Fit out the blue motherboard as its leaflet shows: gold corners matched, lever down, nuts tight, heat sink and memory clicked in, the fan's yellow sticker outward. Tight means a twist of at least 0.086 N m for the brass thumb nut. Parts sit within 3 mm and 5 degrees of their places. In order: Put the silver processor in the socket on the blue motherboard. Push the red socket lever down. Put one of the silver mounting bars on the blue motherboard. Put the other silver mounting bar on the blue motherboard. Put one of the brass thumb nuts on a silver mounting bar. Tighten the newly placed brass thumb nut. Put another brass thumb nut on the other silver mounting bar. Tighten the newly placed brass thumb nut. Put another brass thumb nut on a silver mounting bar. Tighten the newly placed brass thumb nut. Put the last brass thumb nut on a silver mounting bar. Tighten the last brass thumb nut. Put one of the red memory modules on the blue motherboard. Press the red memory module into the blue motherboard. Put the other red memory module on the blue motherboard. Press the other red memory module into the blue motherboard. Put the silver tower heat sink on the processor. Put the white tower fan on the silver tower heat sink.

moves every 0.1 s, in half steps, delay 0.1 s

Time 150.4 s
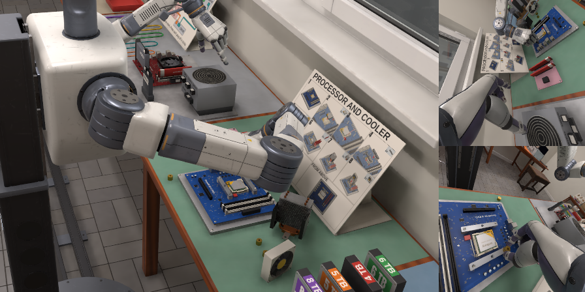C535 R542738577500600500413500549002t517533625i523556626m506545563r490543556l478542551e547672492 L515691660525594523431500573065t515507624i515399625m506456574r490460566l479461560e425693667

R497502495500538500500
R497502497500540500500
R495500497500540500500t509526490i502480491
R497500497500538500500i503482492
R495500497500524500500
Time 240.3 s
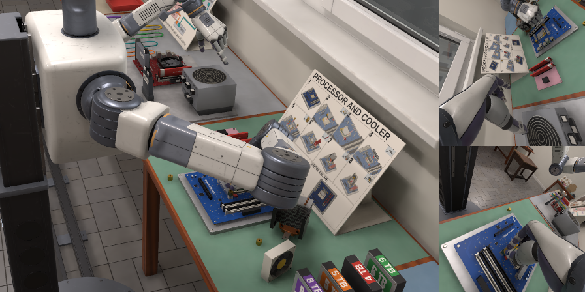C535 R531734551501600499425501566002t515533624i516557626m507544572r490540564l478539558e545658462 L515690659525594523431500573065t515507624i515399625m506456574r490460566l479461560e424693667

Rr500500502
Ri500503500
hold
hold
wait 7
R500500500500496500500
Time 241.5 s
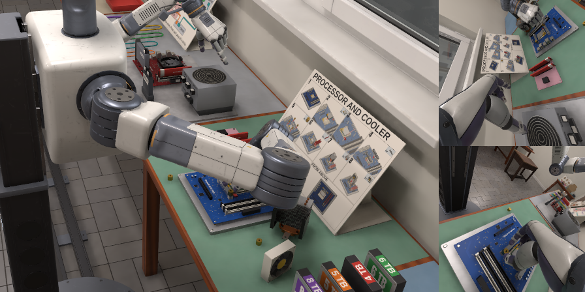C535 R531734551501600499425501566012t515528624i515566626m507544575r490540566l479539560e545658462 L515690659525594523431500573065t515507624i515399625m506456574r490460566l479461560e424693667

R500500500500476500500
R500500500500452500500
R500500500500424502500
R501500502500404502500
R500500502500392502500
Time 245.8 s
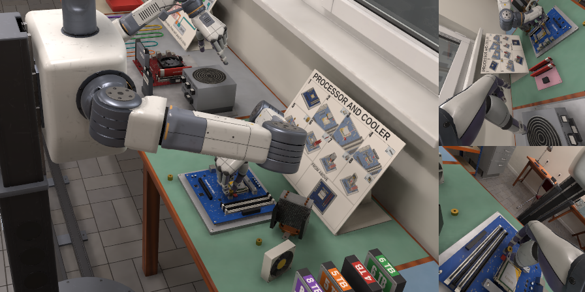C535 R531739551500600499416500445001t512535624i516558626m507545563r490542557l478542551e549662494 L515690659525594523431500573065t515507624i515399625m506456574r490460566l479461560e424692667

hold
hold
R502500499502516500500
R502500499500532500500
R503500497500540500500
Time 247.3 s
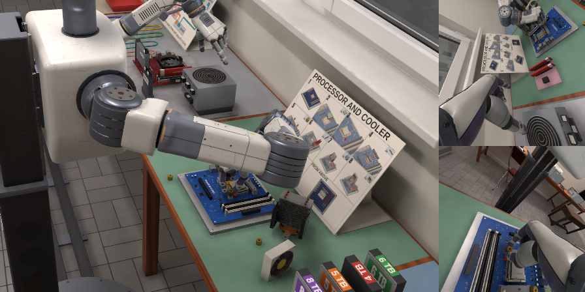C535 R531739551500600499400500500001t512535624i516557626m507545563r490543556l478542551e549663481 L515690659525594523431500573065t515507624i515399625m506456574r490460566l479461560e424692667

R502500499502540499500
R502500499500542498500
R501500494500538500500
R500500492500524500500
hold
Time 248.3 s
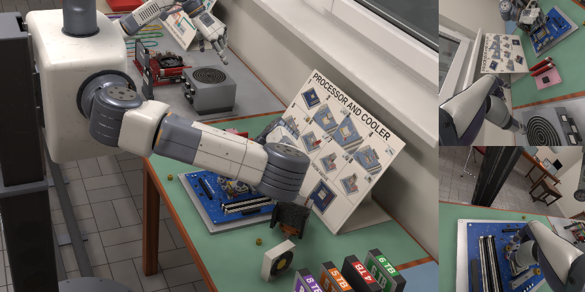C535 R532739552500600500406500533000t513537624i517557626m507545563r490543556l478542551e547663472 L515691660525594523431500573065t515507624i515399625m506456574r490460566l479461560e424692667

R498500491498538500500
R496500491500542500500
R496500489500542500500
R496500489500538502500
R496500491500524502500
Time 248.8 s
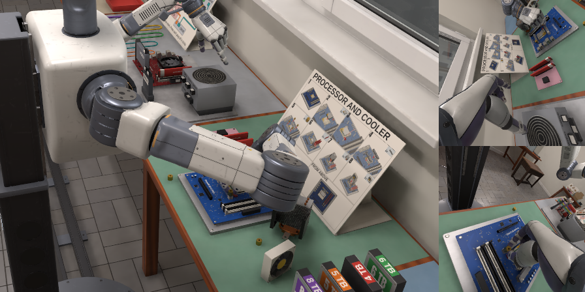C535 R532738552500600500422500563000t510538623i517557626m507545563r490543556l478542551e545662463 L515691660525594523431500573065t515507624i515399625m506456574r490460566l479461560e424692667

hold
R494500490498502500500t507519492i503477489
hold
hold
R494492490t508514495i503481492
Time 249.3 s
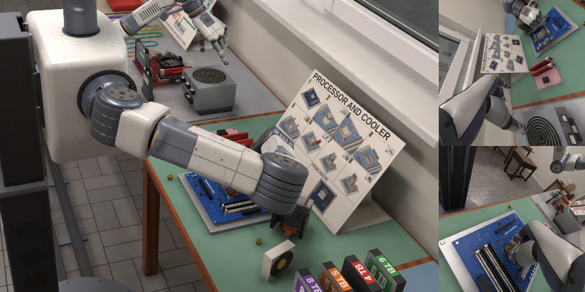C535 R532738552501600500425500567000t508541622i516556625m507545563r490543556l478542551e545662462 L515691660525594523431500573065t515507624i515399625m506456574r490460566l479461560e424692667

R496482491t508509497i502485494
R496476491t508506499i502488496
R494478490t507502500i502490497
R497488493t505499501i501495499
hold
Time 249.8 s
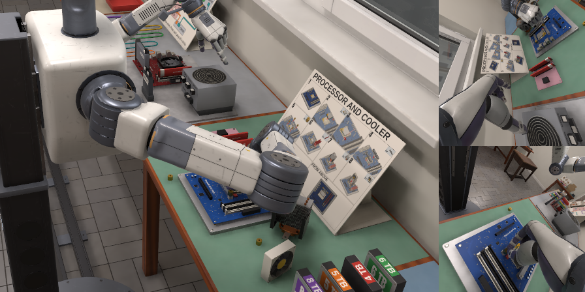C535 R531734550501600500425501567000t512542622i517551624m507545563r490543556l478542551e544660461 L515690659525594523432500573065t515507624i515399625m506456574r490460566l479461560e424692667

R501500502t503499502i500499501m499498512r500498510l501497509
hold
Rt503501501
Rt502501500
Rt502500500i499500500
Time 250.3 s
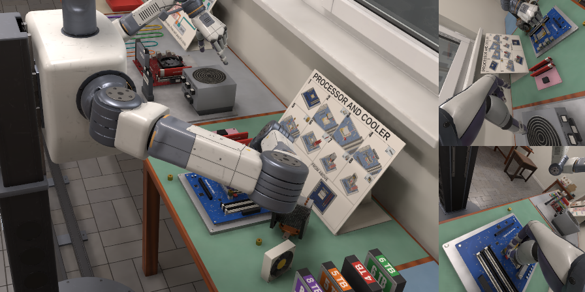C535 R531734551500600499425501566000t514540624i517552626m506543574r490541566l479539560e544660461 L515690659525594523431500573065t515507624i515399625m506456574r490460566l479461560e424692667

Rt502494501i499507501
Rt501488500i498517501
Rt500487500i498518500
Ri499513499
Rt500495500i500504498
hold
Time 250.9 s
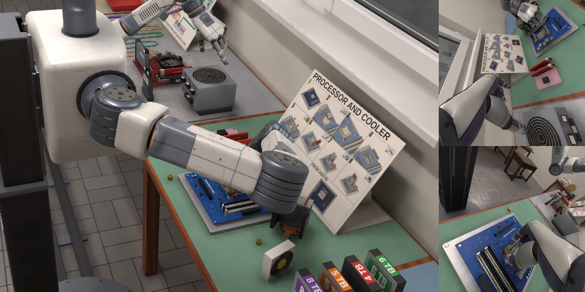C535 R531734551500600499425501566015t515527624i515570626m506543575r490541566l479539560e544660461 L515690659525594523431500573065t515507624i515399625m506456574r490460566l479461560e424692667

hold
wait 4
R500492500
R500478500e502484500
R500474500
hold
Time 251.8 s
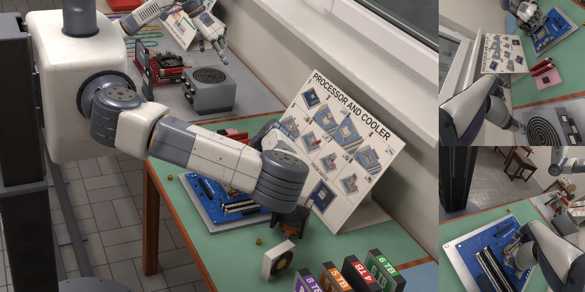C535 R531731551500600499425501566016t515525624i515568625m506543575r490541566l479539560e545657461 L515690659525594523431500573065t515507624i515399625m506456574r490460566l479461560e424693667

hold
R500500500
hold
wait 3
R493502504500490500500
R484502508500480500500
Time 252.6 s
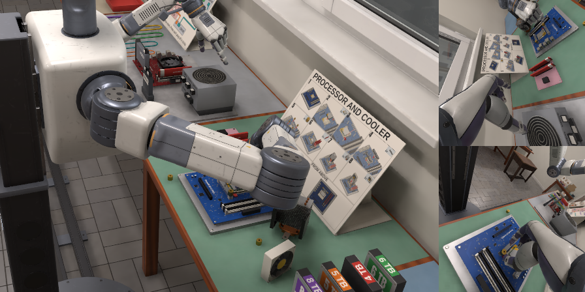C535 R531730551500600499424501565016t515525624i515568625m506543575r490541566l479539560e545657461 L515690659525594523431500573065t515507624i515399625m506456574r490460566l479461560e424693667

R474504514500472500500
R469504517500466500500
R467504519500464500500
R469504519500464500500
R469506519500464500500
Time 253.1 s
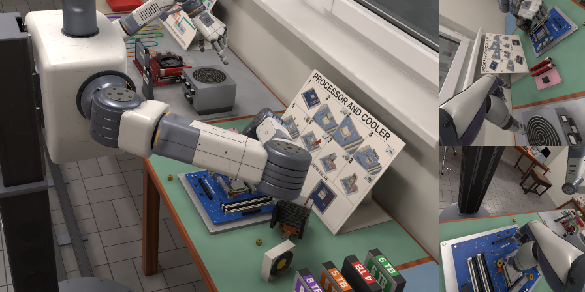C535 R523731555501600500408501539016t515525624i515568625m506543575r490541566l479539560e548660472 L515690659525594523431500573065t515507624i515399625m506456574r490460566l479461560e424693667

R467506519500462502500
R467506519500462502500
R467504519500462500500
R467504517500464500500
R467506517500464500500
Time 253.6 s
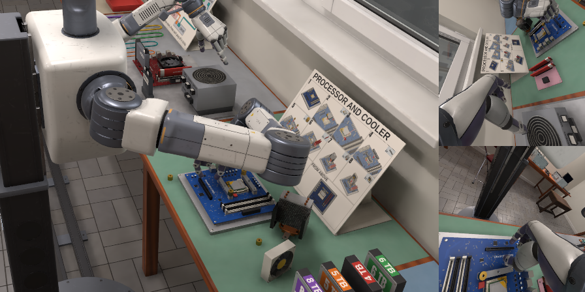C535 R514733561500600500400500503016t515525624i515568625m506543575r490541566l479539560e549662486 L515690659525594523431500573065t515507624i515399625m506456574r490460566l479461560e424692667

R467508517500462500500
R467506519500464500500
R469506519500464500500
R469506519500464500500
R467506517500462500500
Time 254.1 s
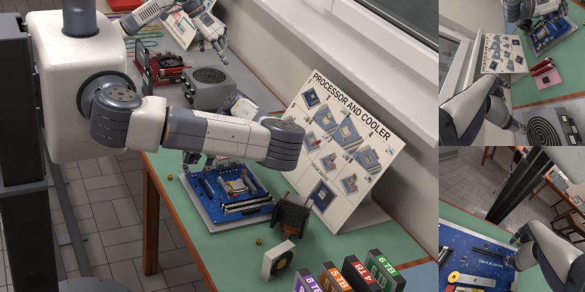C535 R505735566500600500405500469016t515525624i515568625m506543575r490541566l479539560e548664501 L515690659525594523431500573065t515507624i515399625m506456574r490460566l479461560e424693667

R467506517498464500500
R467508517498464500500
R467508519500464500500
R467508519500462500500
R467510519500464500500
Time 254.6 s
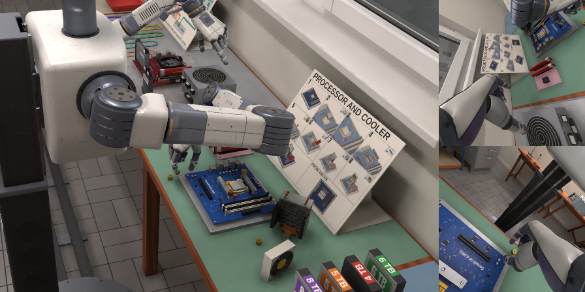C535 R496737570501600499421500439016t515525624i515568625m506543575r490541566l479539560e544665517 L515690659525594523431500573065t515507624i515399625m506456574r490460566l479461560e424692667

R467512519500464500500
R469512517500464500500
R474514514500470500500
R479514511500478500500
R488510506500488500500e488514516
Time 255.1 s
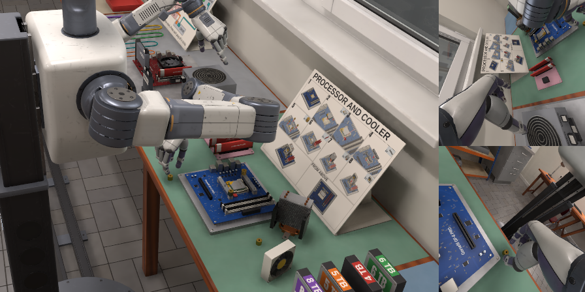C535 R490740574500600499438500421016t515525624i515568625m506543575r490541566l479539560e538668529 L515690659525594523431500573065t515507624i515399625m506456574r490460566l479461560e424693667

hold
hold
hold
hold
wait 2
R500514502502498500500e495524495
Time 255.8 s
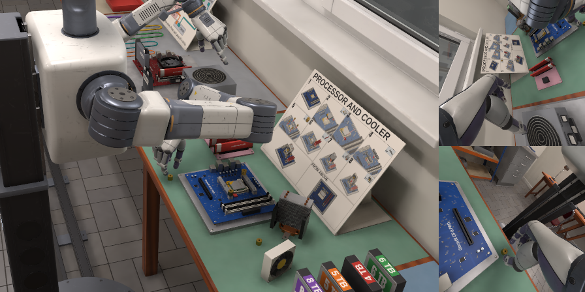C535 R490741574501600499439500420016t515525624i515568625m506543575r490541566l479539560e538669530 L515690659525594523431500573065t515507624i515399625m506456574r490460566l479461560e424693667

R498530501501498502500e489546493
R498534501e490546491
R500528500e491534494
R500516500e495518497
hold
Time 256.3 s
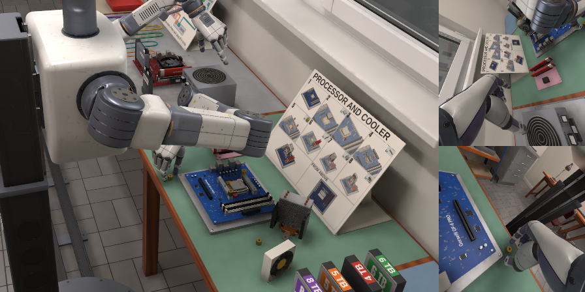C535 R489747574499600500440500420016t515525624i515568625m506543575r490541566l479539560e536678528 L515690659525594523431500573065t515507624i515399625m506456574r490460566l479461560e424693667

hold
R500500500
Rt500505500i499497500
hold
Rt500505500i500496500
Rt500505500i500496500
Rt500504500i500496500
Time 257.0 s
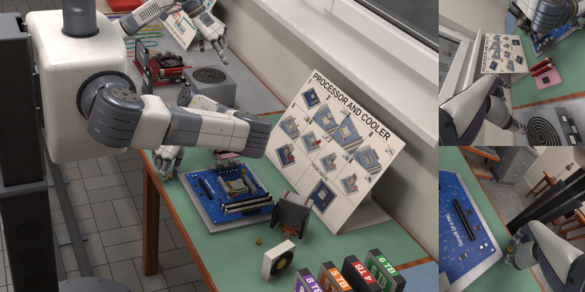C535 R489747574500600500440500420009t515530625i515565625m506543574r490541566l479539560e536678528 L515690659525594523431500573065t515507624i515399625m506456574r490460566l479461560e424693667

Rt500505500i500496500
Rt500505500i500496500
Rt500505500i500496500
Rt500501499
Rt501505498i501496499m500500499r500500499l500500499
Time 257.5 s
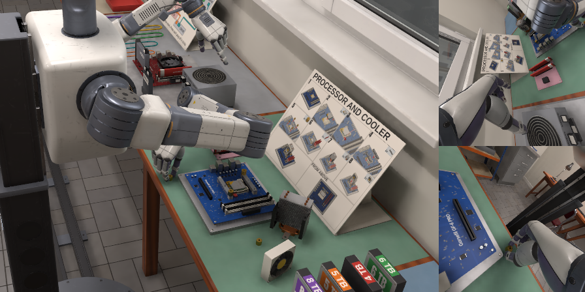C535 R489747574500600500440500420003t515535625i515561626m506543574r490541566l479539560e536678528 L515690659525594523431500573065t515507624i515399625m506456574r490460566l479461560e424693667

Rt501508497i501493497m500500497r500500497l500500497
Rl501500497
Rt500508498i501493498m500500497r500500497
Rm500500497r500500497l501501497
Rm500500497
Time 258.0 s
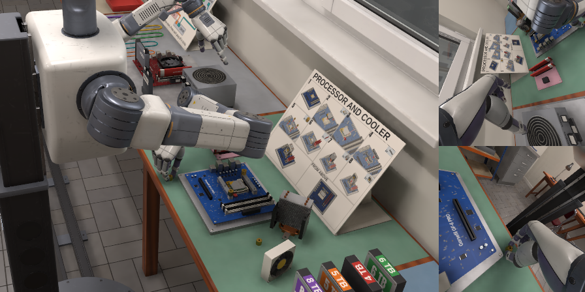C535 R489747574500600500440500420001t515536624i516560625m506544571r490541562l479539556e536678528 L515690659525594523431500573065t515507624i515399625m506456574r490460566l479461560e424693667

R500498500m500500497r500500497l500500498
R500488500m500500497r500501497l500501498
R500478500
R500466500t501507498m500500497
R500462500
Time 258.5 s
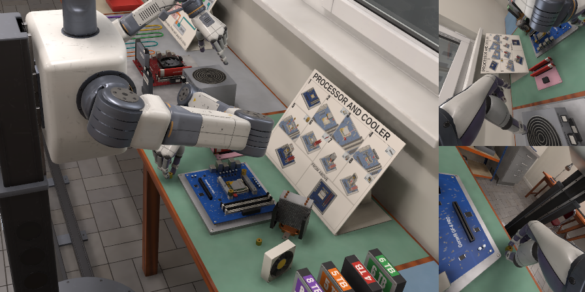C535 R489743574500600500440500420002t515536624i516560625m506544567r490541558l479541553e537676528 L515690659525594523431500573065t515507624i515399625m506456574r490460566l479461560e424693667

R500474500m500501498r500501499l500501499
R500492500
hold
hold
hold
hold
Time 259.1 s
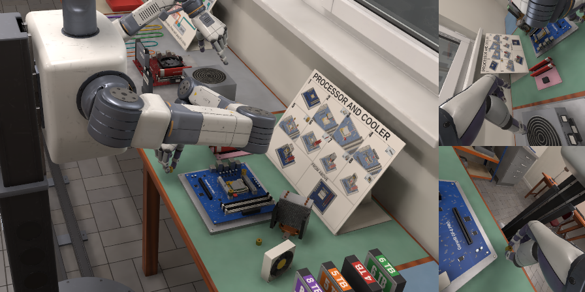C535 R489740574500600500440500420002t515536624i516560625m506545565r490542558l478542552e537674528 L515690659525594523431500573065t515507624i515399625m506456574r490460566l479461560e424693667

hold
R504488499500492500500
R511478498500482500500
R517476498500472500500e498494508
R519482498500466500500e492512506
R519486496500462500500e491518504
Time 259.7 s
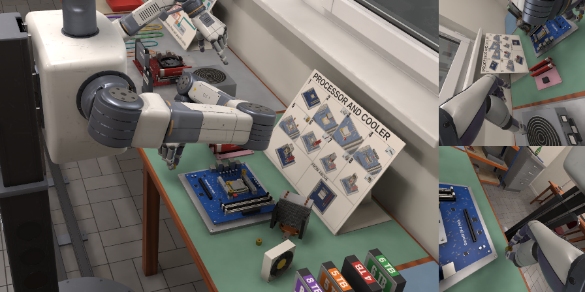C535 R492735574499600500456500410002t515536624i516560625m506545565r490542558l478542552e537673529 L515690659525594523431500573065t515507624i515399625m506456574r490460566l479461560e424693667

R521490497500462500500e493514504
R521490497498462500500e496500507
R519492496499462498500e498490510
R521492497500462498500
R522494495500462500500
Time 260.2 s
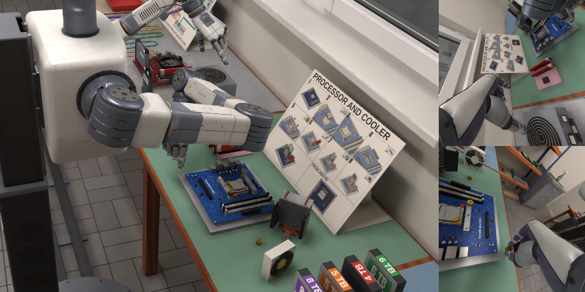C535 R498733573500600500489500401002t515536624i516560625m506545565r490542558l478542552e536673530 L515690659525594523431500573065t515507624i515399625m506456574r490460566l479461560e424692667

R522494495500462500500
R521494497500462500500
R521494497498464500500
R522496495498462500500
R519496496500462500500
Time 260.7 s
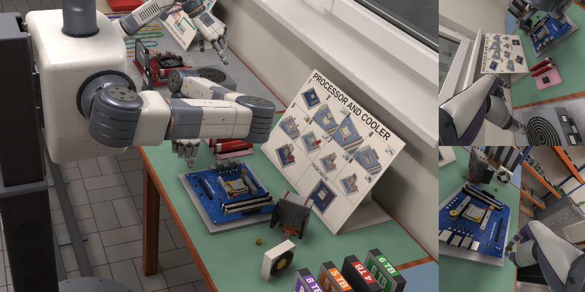C535 R503732572500600499523499403002t515536624i516560625m506545565r490542558l478542552e537668531 L515690659525594523431500573065t515507624i515399625m506456574r490460566l479461560e424692667

R520496494500462500500
R522496495500464498500
R521496497500464498500
R521498497500464500500
R521498497500462500500e510464494
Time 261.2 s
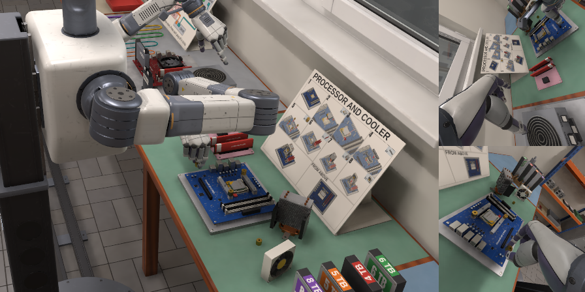C535 R509731571500600499554499416002t515536624i516560625m506545565r490542558l478542552e539662530 L515690659525594523431500573065t515507624i515399625m506456574r490460566l479461560e424692667

R521498497500462500500e509450498
R519498496500462500500e506440501
R519498496500464500500
R522498495500462500500
R522500495500462500500
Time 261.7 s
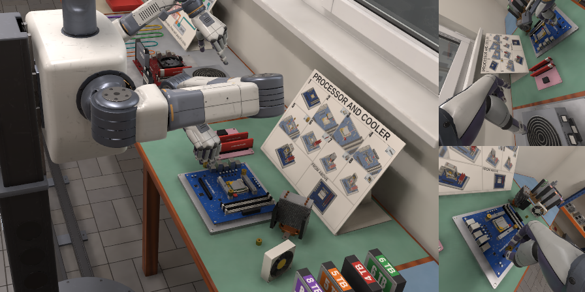C535 R514730570500600499580499440002t515536624i516560625m506545565r490542558l478542552e541651528 L515690659525594523431500573065t515507624i515399625m506456574r490460566l479461560e424692667

R522500495500464500500
R519500496500464500500
R521500497500462500500
R521502497500462500500e514490468
R522504495500464500500e515496464
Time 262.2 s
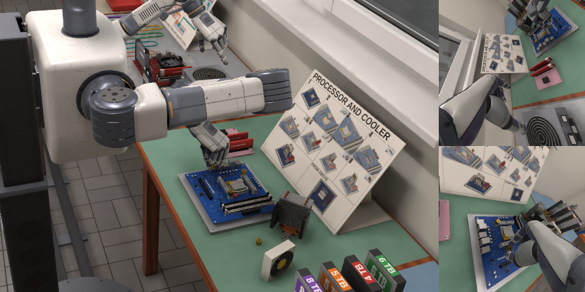C535 R520730569501600499596499470002t515536624i516560625m506545565r490542558l478542552e544646522 L515690659525594523431500573065t515507624i515399625m506456574r490460566l479461560e424693667

R520506494500464500500e511488470
R519508496500466500500e511484470
R515514497500474500500e507500477
R509520498500484500500e506516483
R504516499e505518489
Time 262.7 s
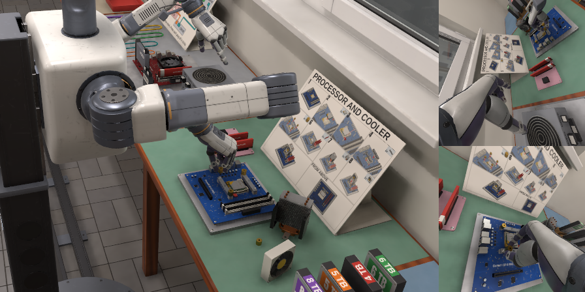C535 R524734568501600499600499496002t515536624i516560625m506545565r490542558l478542552e546645516 L515690659525594523431500573065t515507624i515399625m506456574r490460566l479461560e424693667

Re504510493
hold
hold
hold
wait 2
R498504501502500500500
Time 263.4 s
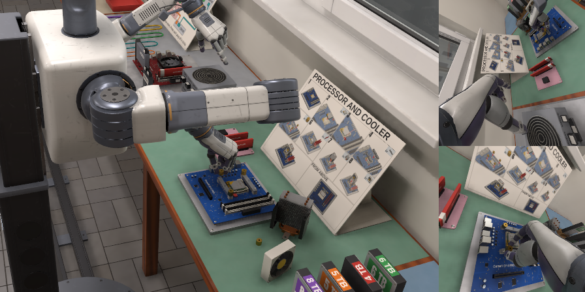C535 R525735568501600499600499497002t515536624i516560625m506545565r490542558l478542552e547647515 L515690659525594523431500573065t515507624i515399625m506456574r490460566l479461560e424692667

R495510503e503520495
R498512501e502530490 Le502504499
R500512500e502530490
R502510500
R500510500
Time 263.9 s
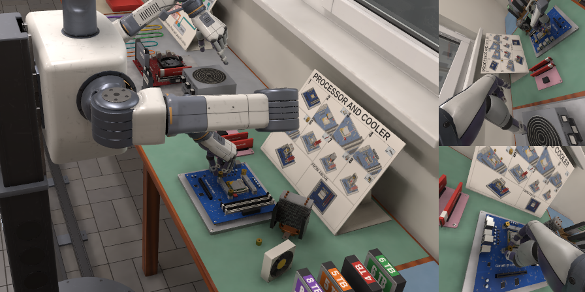C535 R524737568500600500600500497002t515536624i516560625m506545565r490542558l478542552e547653513 L515690659525594523431500573065t515507624i515399625m506456574r490460566l479461560e425693666

hold
R500502500
Rt502507498
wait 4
R500500500500522500500
R500500500500548500500
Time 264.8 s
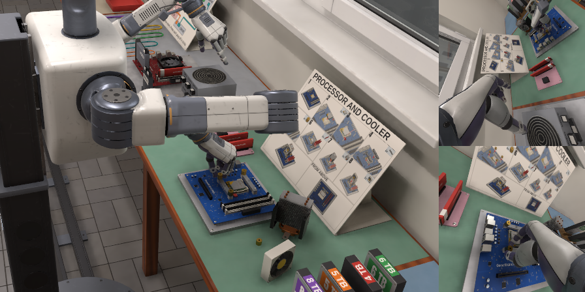C535 R524738568500600500600500495002t515535624i516560625m506545565r490542558l478542552e547654514 L515690659525594523431500573065t515507624i515399625m506456574r490460566l479461560e425693667

R500502502500576502500
R500502502500594502500e484538533
R500502500500600500500e485506540
R500500500500604500500e487490536
R500500500500604500500e489492528
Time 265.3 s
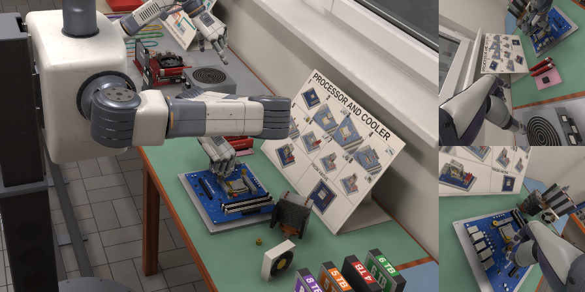C535 R524738568500600501569500428002t515535624i516560625m506545565r490542558l478542552e543659523 L515690659525594524431500573065t515507624i515399625m506456574r490460566l479461560e425693666

R500500500500604500500
R500500500500604502500
R500502498500602502500
R500502498500602500500
R500500498500602500500
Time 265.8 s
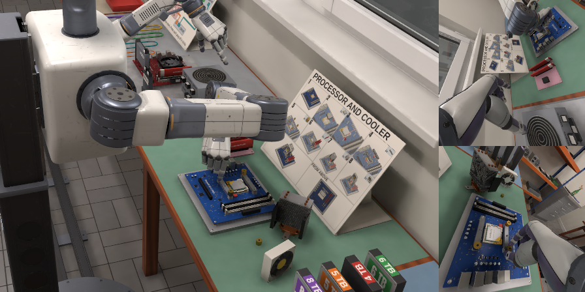C535 R524738568500600500481500402003t516535625i516559625m506545565r490542558l478542552e543665520 L515690659525594523431500573065t515507624i515399625m506456574r490460566l479461560e425693666

R500500498500604500500e514516450
R500502498500604500500
R500500498500602500500
R500500498502604500500e511526410
R499502498502604500500
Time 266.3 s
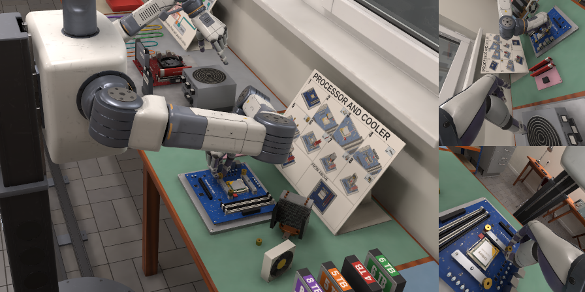C535 R524738568500600499410500457003t515534625i516559625m506545565r490542558l478542552e547670503 L515690660525594523431500573065t515507624i515399625m506456574r490460566l479461560e425693666

R499500498502602500500
R499500498502604500500
R499500498502604500500
R499500498500604498500
R499500498500602498500
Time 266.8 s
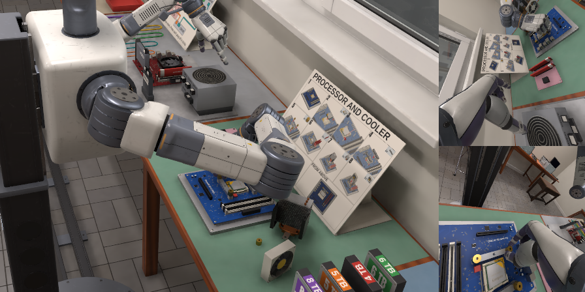C535 R524738568500600499412500548003t515535624i516559625m506545565r490542558l478542552e547671479 L515690659525594523431500573065t515507624i515399625m506456574r490460566l479461560e425693666

R498500500502586499500
R498500500502562499500
R496500499502534499500
hold
hold
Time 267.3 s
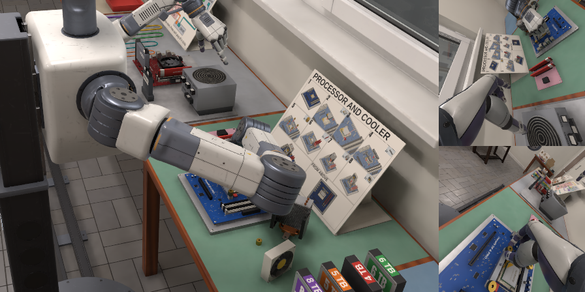C535 R524738568500600500453500588002t515535624i516560625m506545565r490542558l478542552e545669470 L515690659525594523431500573065t515507624i515399625m506456574r490460566l479461560e425693666

R498500500500500500500
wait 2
Rt502506499i500495499
Rt501502500i500498500
Rt500499500i500501500
Rt500497500i500503500
Rt501495500i500505500
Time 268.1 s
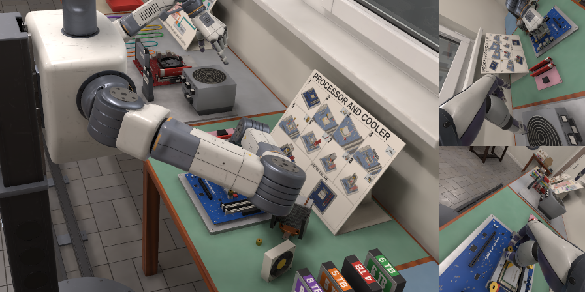C535 R524738568500600500453500588004t514533625i516561626m506545565r490542558l478542552e545669470 L515690659525594523431500573065t515507624i515399625m506456574r490460566l479461560e425693666

Rt501494500i500506500m500500502r500498503l500499502
Ri499503500m500497505r500497504l501497503
Rt500498500m500498505r500499506l501497504
R500500500500496500500m500500503r500500505l501498503
R500500500500476500500m500500502l500500502
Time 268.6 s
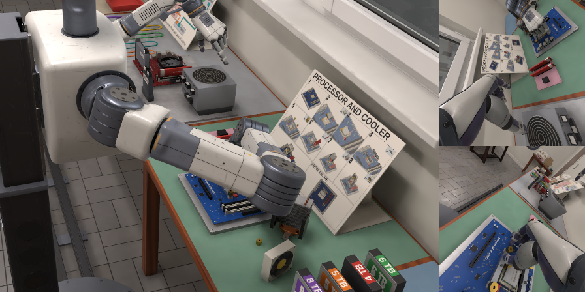C535 R524738568500600500453500588012t515527625i515566626m506542569r490540563l479538556e545669470 L515690659525594523431500573065t515507624i515399625m506456574r490460566l479461560e425693666

R500500500500450500500m500500502r500500502l500500502
R500500502500420500500m500500502
R501500502500400500500m500500502
R500500502500390500500m500500502l500501501
R500498500500390500500m500500502
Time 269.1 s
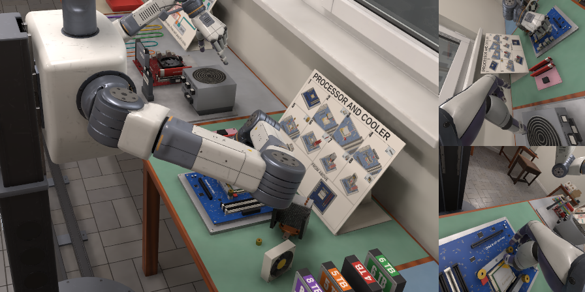C535 R524738568500600500410500544012t515527625i515566626m506542572r490540565l479538558e547671484 L515690659525594524431500573065t515507624i515399625m506456574r490460566l479461560e425693666

R500498500500388500500m500501502
R502500500498388500500l500500501
R500502500498388500500
R502500500498390500500
R500500500499388498500
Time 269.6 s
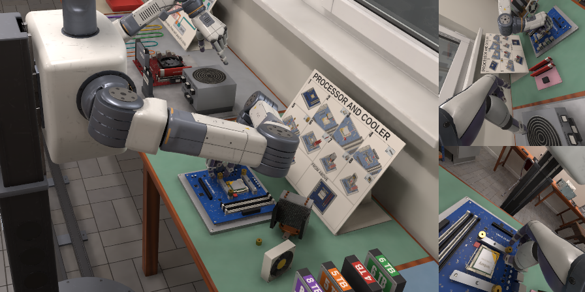C535 R524738568499600501414500448012t515527625i515566626m506543574r490540566l479539560e546669509 L515690659525594524431500573065t515507624i515399625m506456574r490460566l479461560e425693666

R502500500499388498500
R502500500500388498500
R500500500500390498500e489448555
R500498500500390498500
R502498500500390498500e495446530
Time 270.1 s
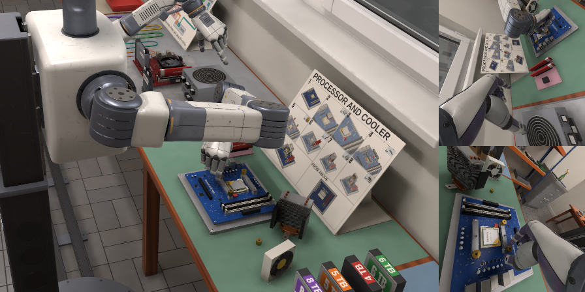C535 R524738568499600501508501400012t515527625i515566626m506543574r490540566l479539560e543659523 L515690659525594523431500573065t515507624i515399625m506456574r490460566l479461560e424692666

R500500500500388498500
R500500498500388498500
R500500500498392500500e507468489
R500500500498392500500
R500500500500392500500e518484457
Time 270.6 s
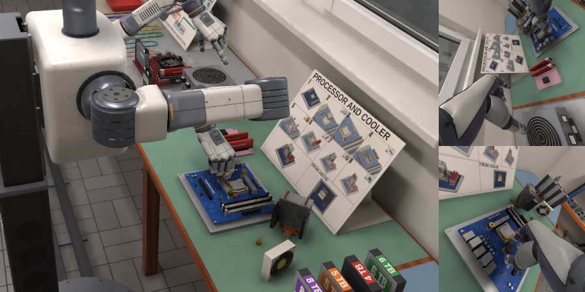C535 R524738568500600500584500445012t515527625i515566626m506543574r490540566l479539560e543649523 L515690659525594523431500573065t515507624i515399625m506456574r490460566l479461560e425693666

R500500500502390500500e529520419 Le502502499
R499500498502390500500e531526396
R500500498502396500500
R500500500502412500500
R500500502500430500500
